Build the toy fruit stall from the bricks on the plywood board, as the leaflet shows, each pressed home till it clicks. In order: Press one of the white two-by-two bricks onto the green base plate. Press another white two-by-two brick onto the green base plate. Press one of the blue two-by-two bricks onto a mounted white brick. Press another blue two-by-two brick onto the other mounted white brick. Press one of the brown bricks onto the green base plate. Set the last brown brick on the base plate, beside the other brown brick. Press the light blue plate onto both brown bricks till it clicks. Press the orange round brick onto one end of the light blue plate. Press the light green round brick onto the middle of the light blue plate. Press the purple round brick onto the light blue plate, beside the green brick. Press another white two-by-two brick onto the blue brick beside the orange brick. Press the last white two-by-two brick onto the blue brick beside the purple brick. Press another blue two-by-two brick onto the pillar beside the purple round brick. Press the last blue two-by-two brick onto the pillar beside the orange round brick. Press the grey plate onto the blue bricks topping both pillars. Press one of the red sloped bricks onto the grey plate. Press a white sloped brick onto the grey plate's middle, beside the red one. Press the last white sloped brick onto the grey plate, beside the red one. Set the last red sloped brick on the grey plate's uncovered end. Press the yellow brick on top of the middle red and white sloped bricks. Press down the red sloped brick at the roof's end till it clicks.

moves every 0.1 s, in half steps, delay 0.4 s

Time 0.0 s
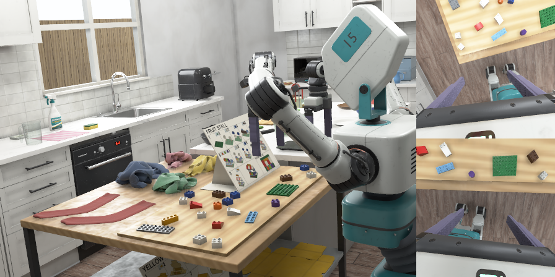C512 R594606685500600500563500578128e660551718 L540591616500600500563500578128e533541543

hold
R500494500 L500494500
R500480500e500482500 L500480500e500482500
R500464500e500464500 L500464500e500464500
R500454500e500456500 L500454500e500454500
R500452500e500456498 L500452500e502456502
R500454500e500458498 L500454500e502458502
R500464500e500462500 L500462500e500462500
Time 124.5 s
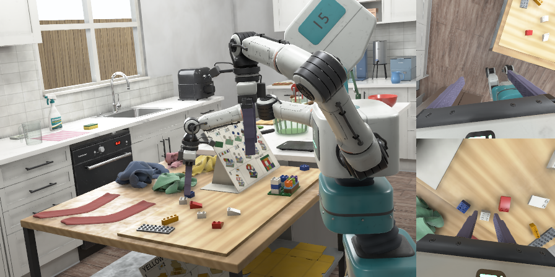C512 R465653716484599500497499400047e549575713 L523576563500600500512500599128e555526497

hold
hold
R500510500
R500520498500498500500
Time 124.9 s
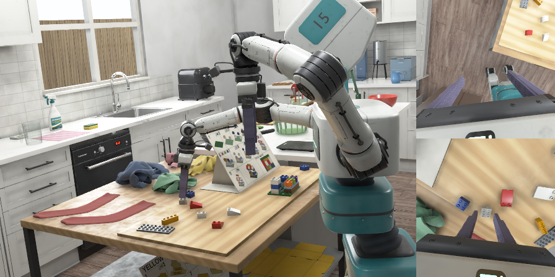C512 R463654716483598501494500400047e549575713 L523576563500600500512500599128e555526497

R500524498
R500522500
R500516500
R500510500
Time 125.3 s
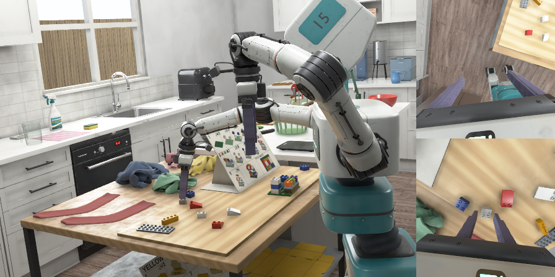C512 R463657716483598501495500400047e549576713 L523576563500600500512500599128e555526497

R498504500
R500502500
hold
R500500500500500500472
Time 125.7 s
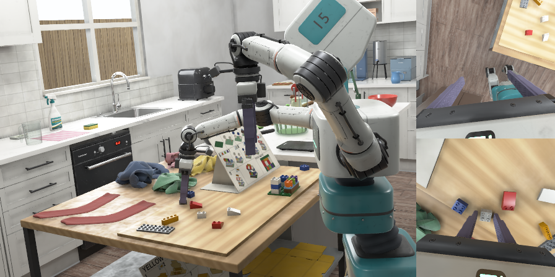C512 R463660716483598501495500400047e548578712 L523576563500600500512500599128e555526497

hold
R500500500
hold
hold
hold
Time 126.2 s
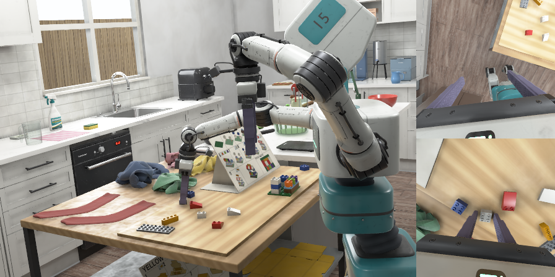C512 R463660716483598501495500400047e548578712 L523576563500600500512500599128e555526497

R500498500
R500490500
R500482500
R500478500
R500478500
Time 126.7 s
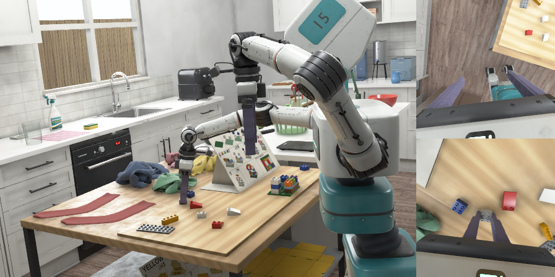C512 R463660716483598501495500400030e548578712 L523576563500600500512500599128e555526497

R500486500
hold
hold
R522488499500492500500
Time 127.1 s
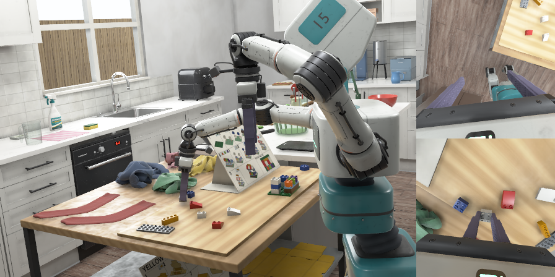C512 R463657716483598501495500400030e549576713 L523576563500600500512500599128e555526497

R548474501500484500500
R573466504500478500500
R591464506498472498500
R599468507498470498500
